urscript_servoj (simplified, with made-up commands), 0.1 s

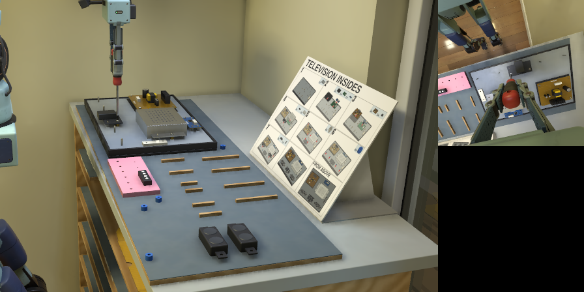R joints -60 11 -32 111 7 59 -154, 380 216 208, 0 0 -100, 1 100 0, 30. Torso joints 397. Base. Camera 57 -1533 644, 32 88 -35, 95 -32 4
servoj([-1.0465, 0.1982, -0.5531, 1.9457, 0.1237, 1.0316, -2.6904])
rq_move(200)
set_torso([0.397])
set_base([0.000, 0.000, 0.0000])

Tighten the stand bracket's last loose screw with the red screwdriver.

servoj([-1.0709, 0.2062, -0.5802, 1.9424, 0.1318, 1.0345, -2.3800])
rq_move(225)
